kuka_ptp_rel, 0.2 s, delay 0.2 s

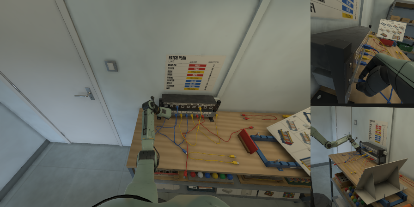R joints 41 35 73 -41 -90 100, 508 -566 72, 26 -34 -90, -77 -64 2, 3, tips 21 40 148, 23 69 151, 8 55 74, -14 52 67. Torso joints 644. Base. Head -43 41. Camera 91 -57 782, 55 -51 -66, -68 -74 0

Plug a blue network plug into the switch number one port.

PTP_REL {A1 -0.01, A2 -0.52, A3 0.98, A4 -0.01, A5 -0.33, A6 -0.28}
GRIP(0.0)
SET_thumb({thumb_x 1.0, thumb_y 3.1, thumb_z -1.0})
SET_index({index_x 1.6, index_y -3.0, index_z -1.0})
SET_ring({ring_x 0.0, ring_y 0.0, ring_z 1.1})
